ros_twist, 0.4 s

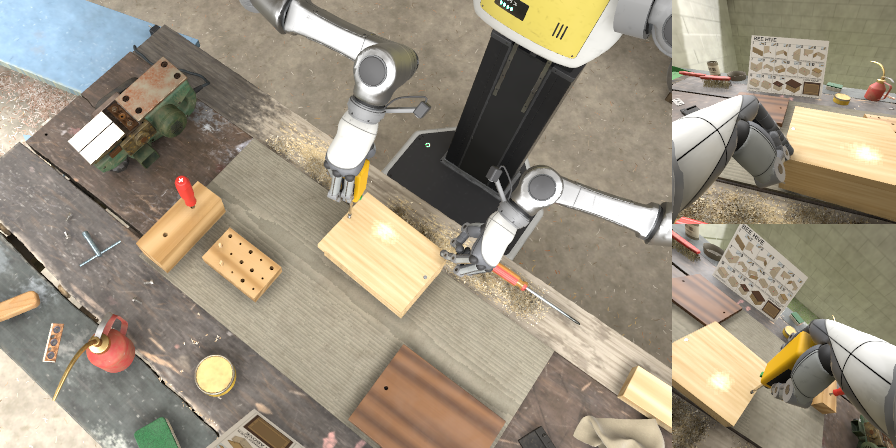R 565 -89 1072, 1 3 -100, 100 9 1, 35, tips 14 25 133, 27 76 135, 8 77 134, -11 47 60. L 519 122 929, 34 -53 -78, -89 -44 -9, 0, tips 22 -48 87, 20 -44 130, 6 -47 81, -11 -43 72. Base. Camera 999 182 2055, -33 -23 -92, -61 79 2

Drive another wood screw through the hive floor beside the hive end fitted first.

right_twist: {linear: {x: -0.001, y: -0.001, z: -0.008}, angular: {x: 0.00, y: 0.00, z: 0.00}}
right_gripper: {position: 0.021}
right_thumb: {thumb_x: 0.000, thumb_y: 0.000, thumb_z: 0.000}
right_index: {index_x: 0.000, index_y: 0.000, index_z: 0.000}
right_middle: {middle_x: 0.000, middle_y: 0.000, middle_z: 0.000}
right_ring: {ring_x: 0.000, ring_y: 0.000, ring_z: 0.000}
left_twist: {linear: {x: 0.000, y: 0.000, z: 0.000}, angular: {x: 0.00, y: 0.00, z: 0.00}}
left_gripper: {position: 0.000}
left_thumb: {thumb_x: 0.000, thumb_y: 0.000, thumb_z: 0.000}
left_index: {index_x: 0.000, index_y: 0.004, index_z: -0.001}
left_middle: {middle_x: 0.000, middle_y: 0.000, middle_z: 0.000}
left_ring: {ring_x: 0.000, ring_y: 0.000, ring_z: 0.000}
cmd_vel: {linear: {x: 0.000, y: 0.000}, angular: {z: 0.000}}
